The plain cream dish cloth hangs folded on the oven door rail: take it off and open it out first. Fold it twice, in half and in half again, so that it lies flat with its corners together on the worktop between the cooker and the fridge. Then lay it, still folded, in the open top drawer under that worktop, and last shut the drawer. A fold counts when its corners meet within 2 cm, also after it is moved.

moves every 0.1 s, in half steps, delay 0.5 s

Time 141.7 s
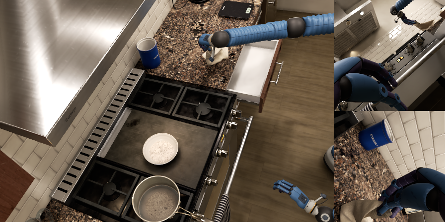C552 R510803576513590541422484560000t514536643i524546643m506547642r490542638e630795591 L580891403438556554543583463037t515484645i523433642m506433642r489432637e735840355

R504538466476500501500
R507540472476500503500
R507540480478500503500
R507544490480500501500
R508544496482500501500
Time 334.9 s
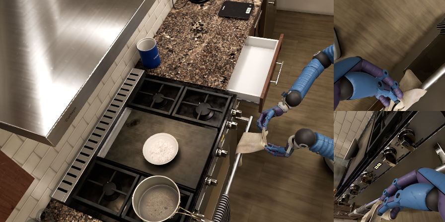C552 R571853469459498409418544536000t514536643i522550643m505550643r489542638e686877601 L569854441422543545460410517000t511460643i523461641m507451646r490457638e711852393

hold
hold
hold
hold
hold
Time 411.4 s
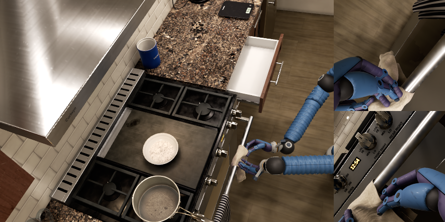C552 R549894456422485440439501579000t514536643i524549642m506549643r490548638e683882558 L536882436425529560473404512000t513457642i523458642m506451643r490458638e693838411

R511496525
R511496523e501500522
R513500521500502502500e501502518
R519506515502508500500e512508501
R525512511502514498500e521514485
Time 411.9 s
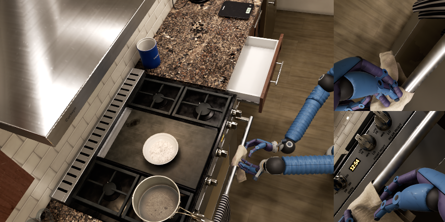C552 R550894458422485440439501579019t515525644i523559642m506559642r490559638e685883560 L536882436425529560473404512000t513457642i523458642m506451643r490458638e693838411

R526512507502518496500e523512475 L502496500
R528516503502518496500
R530518502502518496500
R526516505502516498500
R516506501502510500500
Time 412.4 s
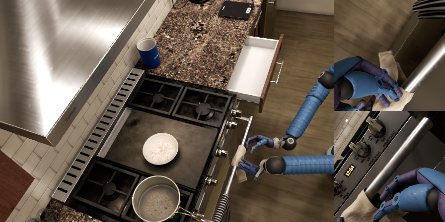C552 R554895464420486441441500581023t515523644i523561642m506562642r490562638e687885565 L536882436425529559473405512000t513457642i523458641m506451643r490458638e693838410

hold
R502498500
L502498502
hold
hold
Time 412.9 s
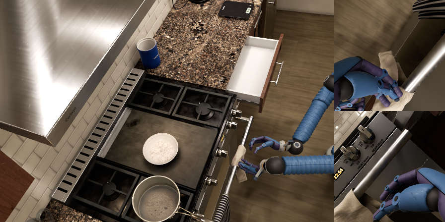C552 R560900466412490454454500589023t515523644i523561642m506562642r490562638e694889560 L536882436425529560473404512000t513457642i523458642m506451643r490458638e693838410

L508492498
L518488493e507504484
L521488489
L525488487
L531490480
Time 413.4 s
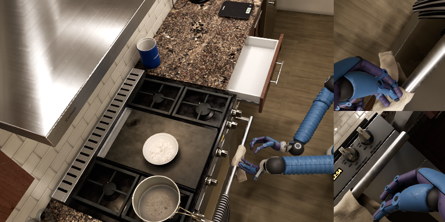C552 R561901466411490456456500590023t515523644i523561642m506562642r490562638e695889559 L536882436425529560473404512000t513457642i523458642m506451643r490458638e693838411

L534490468
L536490464t502505501i500498500m500504499r500496500
L538492464
R502496500 L536490464
L536490464t501501500
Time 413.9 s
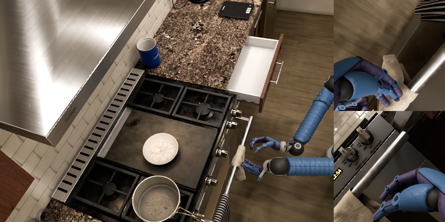C552 R561901466411490456456500590023t515523644i523561642m506562642r490562638e695889559 L541880434425529559473405512000t513457642i523457642m506451643r490458638e697841406

L536492466m499502499
L532492466
L521494481i501500500
Lt500501500e500496492
L502496502
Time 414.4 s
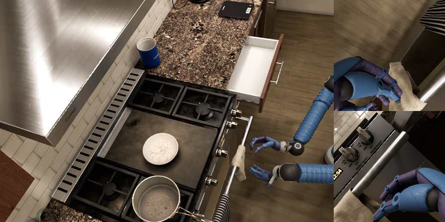C552 R561901466411490456456500590023t515523644i523561642m506562642r490562638e695889559 L550878424425529559473405512000t514461643i523455642m506452643r490454638e706848396

Lt500502499
hold
hold
R502496500 L502494500
Lm500502499
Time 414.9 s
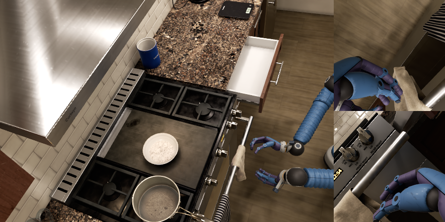C552 R561901466411490456456500590023t515523644i523561642m506562642r490562638e695889559 L556878419425529560473404511000t514460643i524455642m505452643r490454638e711851390

hold
Lt500504499i499500500
hold
hold
Lm500501500
hold
hold
Li501500500m500502499
hold
hold
hold
Li499500500
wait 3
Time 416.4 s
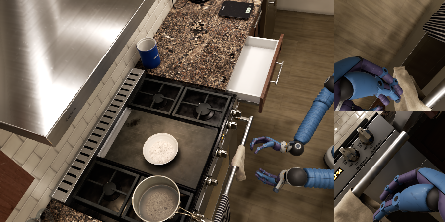C552 R561901466411490456456500590023t515523644i523561642m506562642r490562638e695889559 L556878419425529560473404512000t514459643i525453643m505451644r490454638e711850390

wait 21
Li500501500
hold
hold
hold
hold
hold
hold
hold
hold
hold
Lm500501499
hold
hold
hold
hold
hold
hold
hold
hold
hold
hold
Lt500504499
hold
hold
hold
R490514509502496498500t500498500i500501500
R479532517502492496500i500502500m500501500r500501500
R475540523502490496500t500498500
R475538521504490496500t500498500m500501500r500502500
R475538521504490494500m500501500e477486515
R475538519502488494500i500501500m500501500 Li499501499
R475536521504488496500t500499500m500501500
R477538521504490496500t500499500i500501500m500501500r500501500
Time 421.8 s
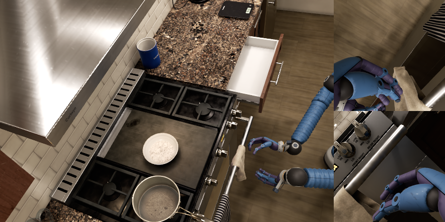C552 R558905467412491453453500588025t515521644i523562642m506562642r490562638e694888560 L556878419425529560473404511000t514459643i525453643m505451643r490454638e711850390

R475538519504490496500i500501500 Lm500502500
R477534517504490494500
R487520513502494496500 Lt500505499i500501500m500502499
hold
hold
